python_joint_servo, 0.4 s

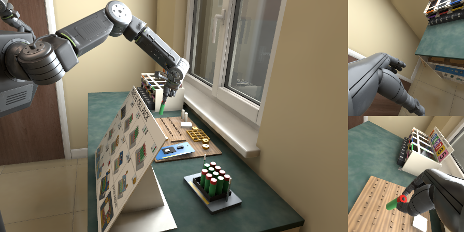R joints 119 11 133 86 -91 -69 -107, 516 -429 147, -7 21 -97, 95 32 0, 6, tips 13 26 105, 13 52 105, 6 37 56, -8 35 49, -18 35 45. L joints -11 129 31 126 98 -57 60, 446 228 348, 0 0 -100, -100 0 0, 81, tips 13 10 103, 18 -89 104, 3 -90 105, -11 -90 102, -24 -88 86. Torso joints 702. Base. Camera -478 -746 500, 90 24 -38, 28 -96 6
right.servo_j([2.069, 0.194, 2.313, 1.509, -1.584, -1.209, -1.861])
right.gripper.move(0.006)
right.move_thumb(0.013, 0.026, 0.105)
right.move_index(0.013, 0.052, 0.105)
right.move_middle(0.006, 0.037, 0.056)
right.move_ring(-0.008, 0.035, 0.049)
right.move_little(-0.018, 0.035, 0.045)
left.servo_j([-0.192, 2.252, 0.546, 2.204, 1.719, -0.996, 1.039])
left.gripper.move(0.081)
left.move_thumb(0.013, 0.010, 0.103)
left.move_index(0.018, -0.089, 0.104)
left.move_middle(0.003, -0.090, 0.105)
left.move_ring(-0.011, -0.090, 0.102)
left.move_little(-0.024, -0.088, 0.086)
torso.move(0.702)
base.move(0.000, 0.000, 0.000)

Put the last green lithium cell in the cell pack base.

right.servo_j([2.187, 0.355, 2.157, 1.626, -1.649, -1.241, -2.016])
right.gripper.move(0.000)
right.move_thumb(0.013, 0.033, 0.103)
right.move_index(0.014, 0.046, 0.103)
right.move_ring(-0.008, 0.035, 0.050)
left.servo_j([-0.193, 2.252, 0.545, 2.205, 1.716, -0.995, 1.041])
